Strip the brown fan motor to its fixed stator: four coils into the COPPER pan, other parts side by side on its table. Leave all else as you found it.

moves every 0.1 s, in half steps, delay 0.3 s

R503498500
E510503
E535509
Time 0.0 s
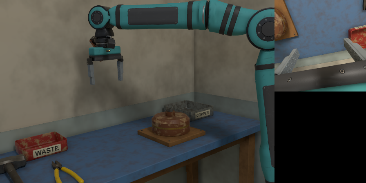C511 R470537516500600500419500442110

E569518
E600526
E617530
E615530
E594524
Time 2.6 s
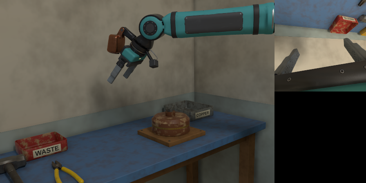C511 R481534513439575527460500409110

hold
hold
hold
hold
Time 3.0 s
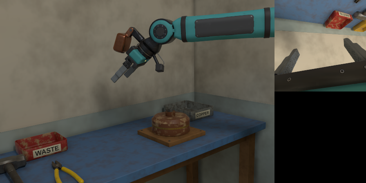C511 R482533512431568525465500406110

R505496496
hold
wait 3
B497500497
B488501487
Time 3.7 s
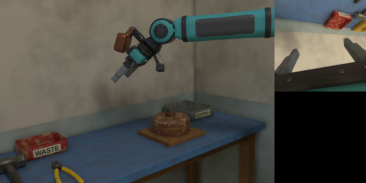C511 R483533512431568525465500406110

B476502472
B462503457
B451504445
B442506435
B437507427
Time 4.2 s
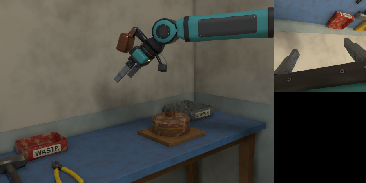C511 R487533513432568528462500408110

B433508423
B433508423
B435507426
B441506431
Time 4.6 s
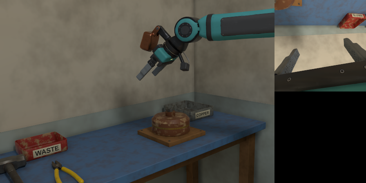C511 R511533516438568539446500416110

B448505440
B459504453
B471503467
B485501482
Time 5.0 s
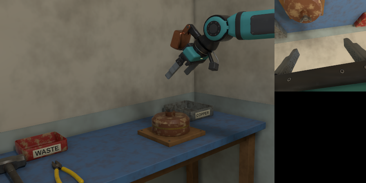C511 R539533514448568551430500429110

hold
hold
hold
hold
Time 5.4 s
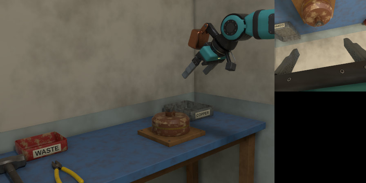C511 R552533511453568556423500436110

R498500499498500499460
R490508510492500494460
R475522524483500486460
R457540542472500477460
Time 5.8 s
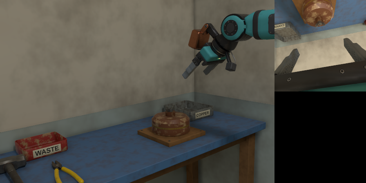C511 R552533511453568556423500436110

R443552557461500468460
R434560565455498463460
R431562568452498460471
R432560566454498462500
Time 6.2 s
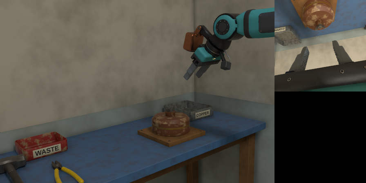C511 R548537515458576550423500436048

R436556564454500461500
R441554558459500465500
R449552551463500469500
R466558534474500478500
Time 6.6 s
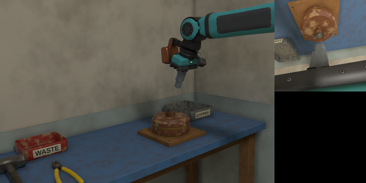C511 R538547526475593529423500436000

R482568519485500487500
R496568505
R500556500
R501534498
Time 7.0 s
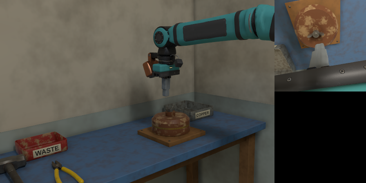C511 R526558537497600503423500436000

R501514498
hold
hold
hold
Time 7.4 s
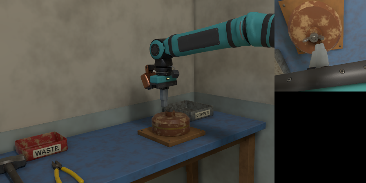C511 R525569538500600500423500436000

hold
hold
R503496500
R504496501
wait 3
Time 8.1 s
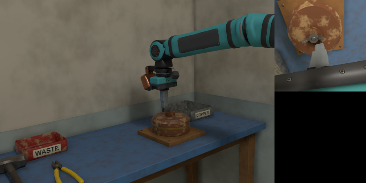C511 R525570538500600500423500436000

R497496479
R495496459501500498500
R505494444
R525496445
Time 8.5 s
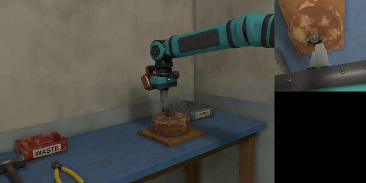C511 R526570538500600500423500436000

R561496465
R583496491
R574494539
R538496576
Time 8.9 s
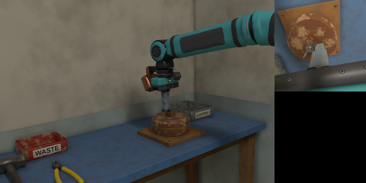C511 R527569530500600501424501436000

R479498581
R434500554
R417498493
R433496443
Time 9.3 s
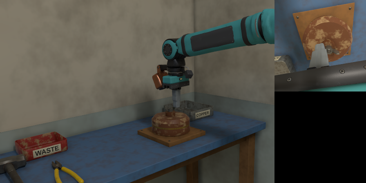C511 R538569537500600500423500436000

R486494415
R540494418
R581494463
R589496515499500502500
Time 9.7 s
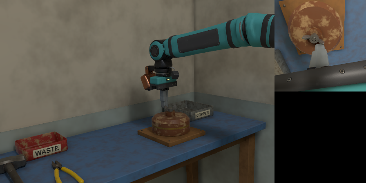C511 R525569536501600500423501436000

R553498568
R505498588
R447498566
R417498521
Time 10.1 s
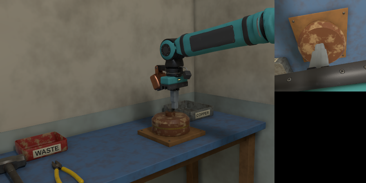C511 R535569529500600501424501436000

R424496460
R460494420
R521494413
R567494439
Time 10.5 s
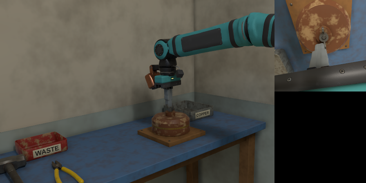C511 R528569541501600500424500436000

R588496498
R575496550
R521498583
R468498581
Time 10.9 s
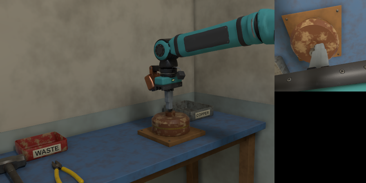C511 R532568528500600500424500435000

R425498536
R414498485
R447494432
R495494410
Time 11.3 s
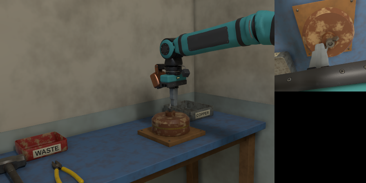C511 R534568541500600500424500436000

R554494430
R585494470
R581498532
R547498574
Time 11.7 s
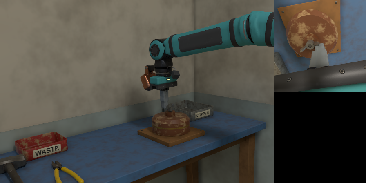C511 R526568531501600500424501436000

R487498583
R440500562
R419498503
R431498452
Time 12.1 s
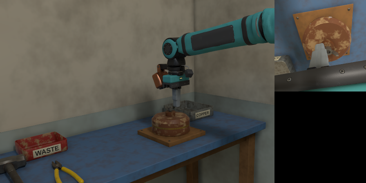C511 R538568536500600500424500436000

R470494427
R503494434
R525496455
R529498472
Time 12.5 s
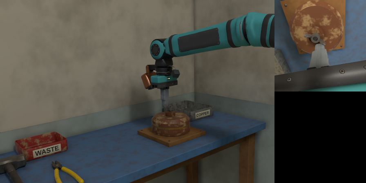C511 R525568537501600500424500436000

R524498487
R519494493
R511478496
R505464497
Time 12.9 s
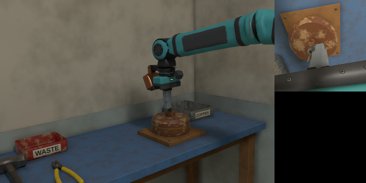C511 R528568529500600500424500436000

R504466498
hold
hold
hold
